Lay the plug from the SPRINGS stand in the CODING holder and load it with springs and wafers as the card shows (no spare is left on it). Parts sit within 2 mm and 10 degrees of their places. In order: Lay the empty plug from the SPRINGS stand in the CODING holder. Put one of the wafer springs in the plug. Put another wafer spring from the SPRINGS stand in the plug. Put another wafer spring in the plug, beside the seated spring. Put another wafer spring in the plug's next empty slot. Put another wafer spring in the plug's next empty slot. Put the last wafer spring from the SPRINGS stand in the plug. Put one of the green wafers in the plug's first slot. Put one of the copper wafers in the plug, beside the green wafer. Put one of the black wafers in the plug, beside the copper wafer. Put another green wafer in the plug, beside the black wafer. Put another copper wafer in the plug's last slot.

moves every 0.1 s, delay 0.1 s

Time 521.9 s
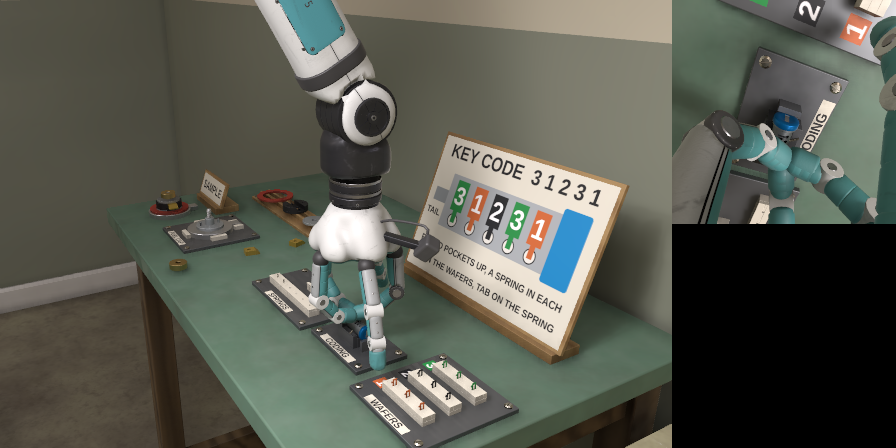C521 R505598424500600500400500506000t500495632i589471645m506504633r494505634l400468640e451453398

R500500499
R500500499
hold
R499500500
R500500500
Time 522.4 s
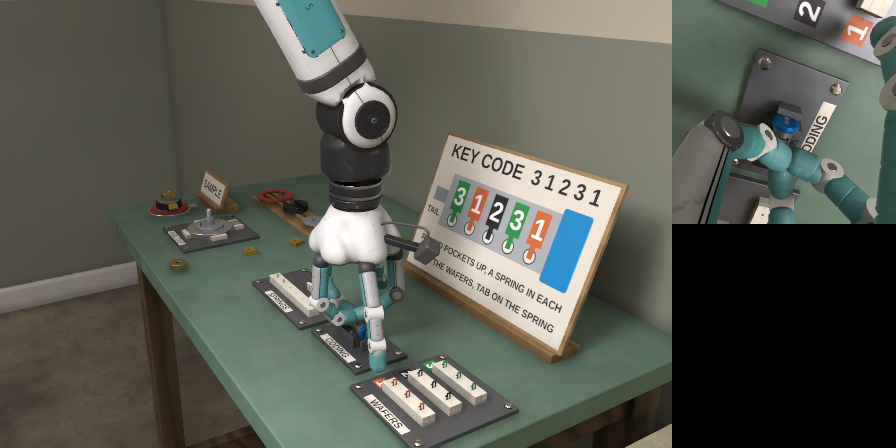C521 R506599424500600500400500506000t500495632i589471645m506504633r494505634l400468640e451453398

hold
hold
hold
hold
R499500500
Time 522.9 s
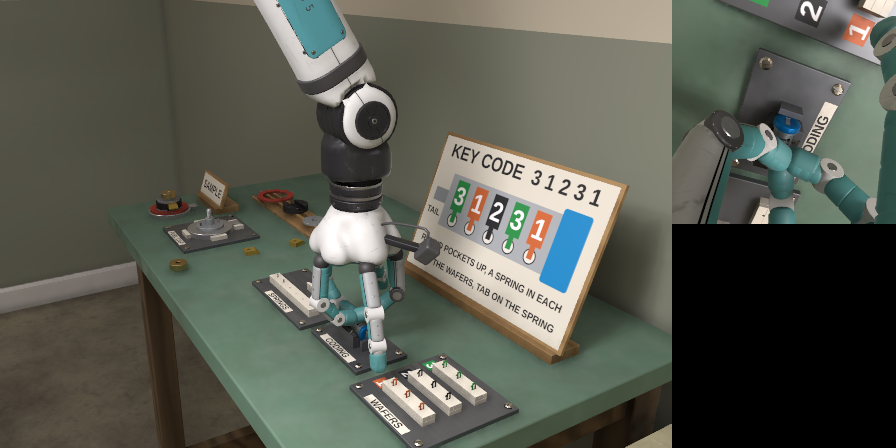C521 R506599424500600500400500506000t500495632i589471645m506504633r494505634l400468640e451454398

hold
hold
Rm490490489
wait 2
R499499500497500500500
R499499500494500501500
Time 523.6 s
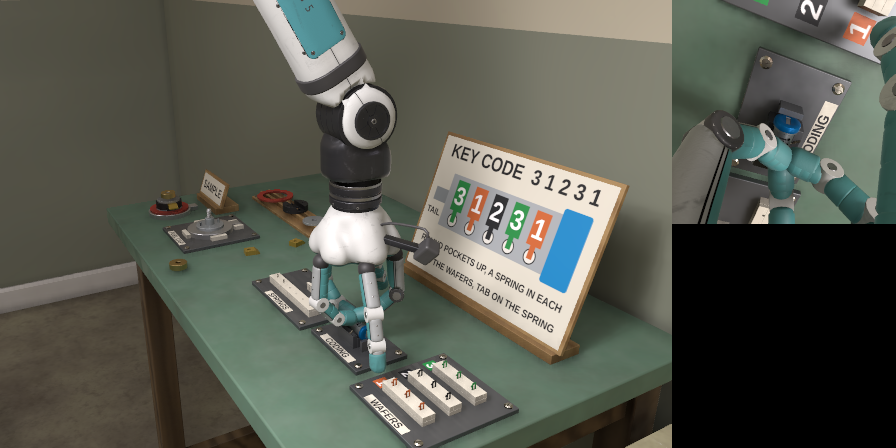C521 R506599424500600500400500506000t500495632i589471645m506504633r494505633l400468640e451454398

R500499501493500501500
R500499501492500500500
R500499500492500500500
R500499500492500500500
hold
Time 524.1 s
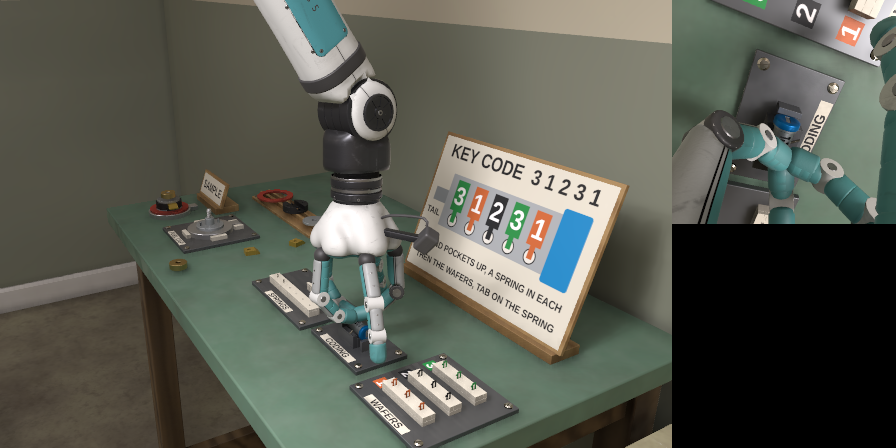C521 R506599424499599487400500506000t500495632i589471645m506504633r494505633l400468640e451457402

hold
hold
hold
hold
hold
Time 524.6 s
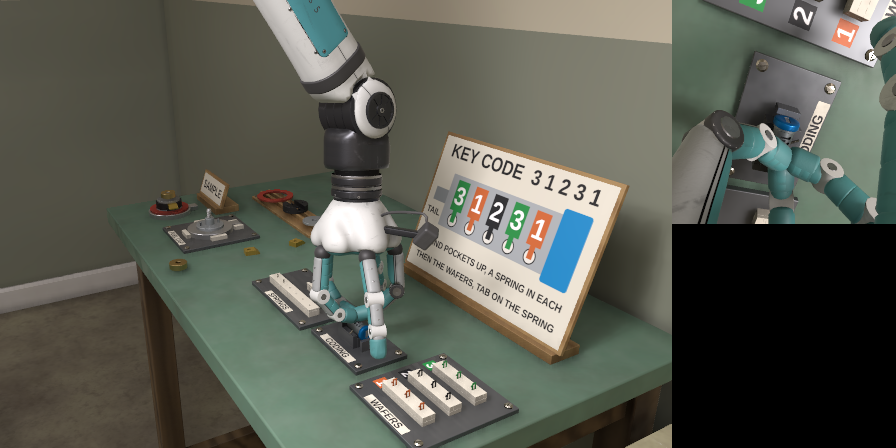C521 R506599424499599483400500506000t500495632i589471645m506504633r494505633l400468640e450458403

hold
R499498499
hold
R500497499
R500497499
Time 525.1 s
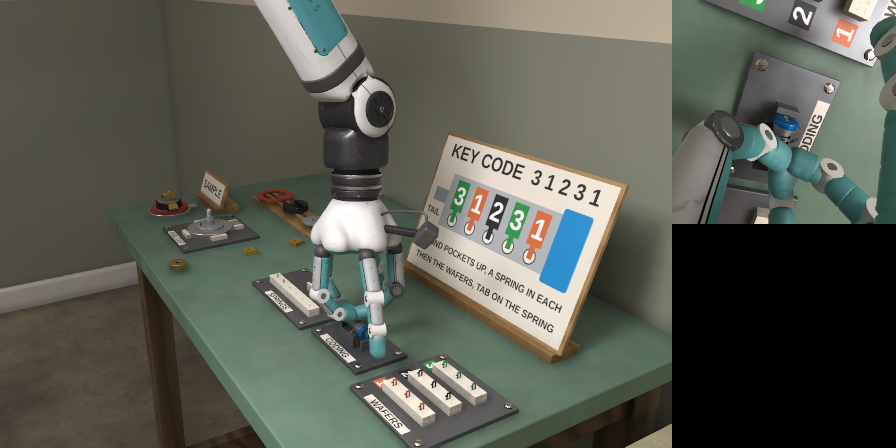C521 R506599424499599483400500506000t500495632i589471645m506504633r494505633l400468640e450457403

R500497499
R499497499
R499497499
hold
hold
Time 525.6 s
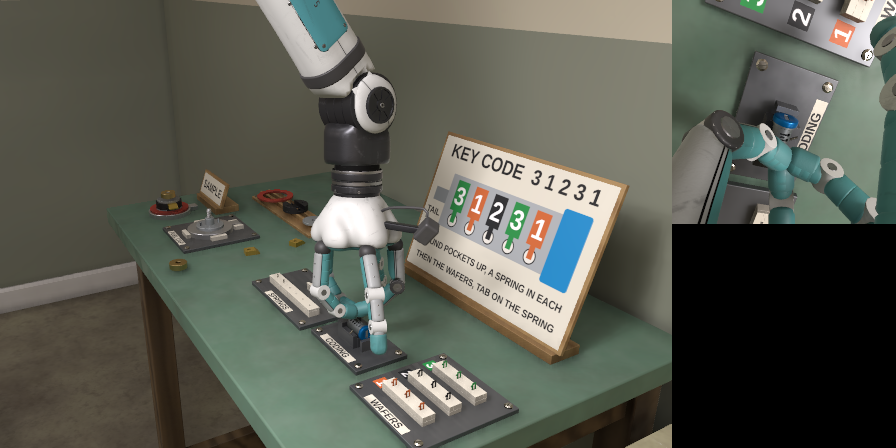C521 R506597424499599483400500506000t500495632i589471645m506504633r494505633l400468640e450456403

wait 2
R500498499
R500498499499502499500
R500498499499505499500
R500498500499507498500
R501497500498510497500
R501497501497513497500
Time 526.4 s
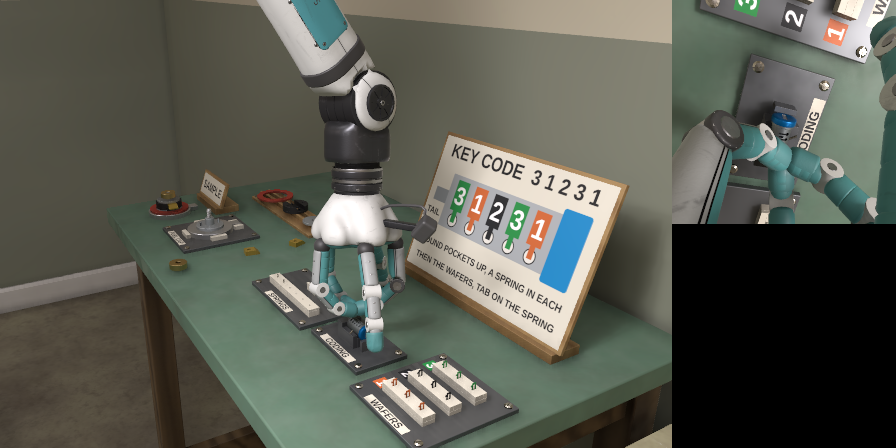C521 R506597424500598481401502513000t500495632i589471645m506504633r494505633l400468640e450456403

R501498501497514497500
R502498501497515496500
R502498502496516496500
R502498502496517496500t500513488m489489488
R503498502497516496500t500515486m488488486r512487486
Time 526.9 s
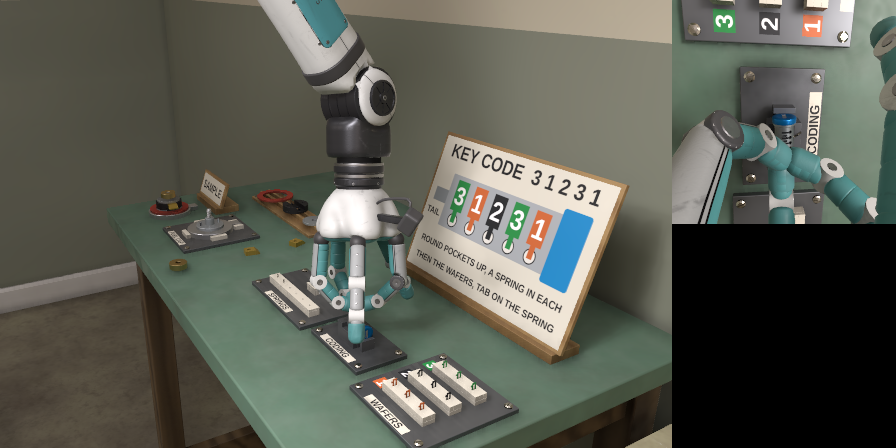C521 R507596425500597475408510538000t500495632i589471645m506504633r494505633l400468640e449458406

R502498501497515496500t500516484m487487485r513486484
R502499501497513497500t500517483m487486484r513485483
R501499501498511497500t500516484m488487485r512487484
R501499500498508498500t500515485i499500500m488488486r512487485
R500499500499505499500t500512488m490490488r510489488
